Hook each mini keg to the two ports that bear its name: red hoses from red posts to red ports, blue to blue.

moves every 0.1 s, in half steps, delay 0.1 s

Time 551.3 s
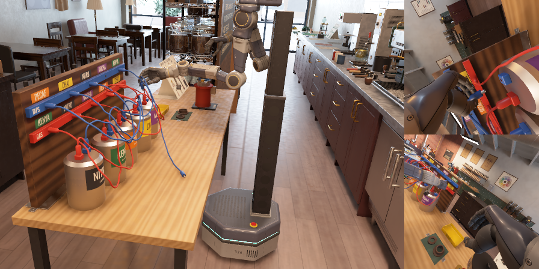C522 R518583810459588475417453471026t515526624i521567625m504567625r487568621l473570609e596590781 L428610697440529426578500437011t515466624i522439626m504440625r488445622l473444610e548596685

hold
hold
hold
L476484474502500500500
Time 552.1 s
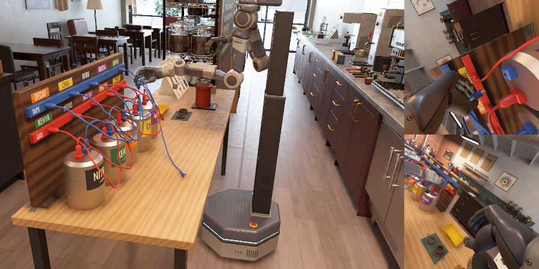C522 R518583810459588475417453471026t515526624i521567625m504567625r487568621l473570609e596590781 L421608691440530426578500437011t515466624i522439626m504440625r488445622l473444610e543595687

hold
L504498498
hold
hold
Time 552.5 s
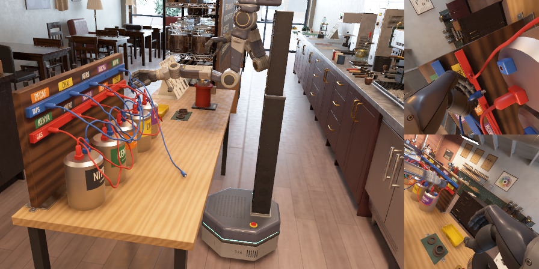C522 R517583810459588475417453471026t515526624i521567625m504567625r487568621l473570609e596590780 L415611686440530426578500437011t515466624i522439626m504440625r488445622l473444610e541595688

hold
hold
L504514500493500509500
L508528503483500516500
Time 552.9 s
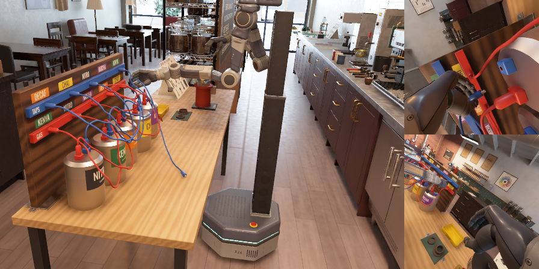C522 R517583810459588475417453471026t515526624i521567625m504567625r487568621l473570609e596590781 L415611686440530426578500437011t515466624i522439626m504440625r488445622l473444610e541595688

L511534507480500518500
L509532507482500518500
L504528504489502511500
L502520502
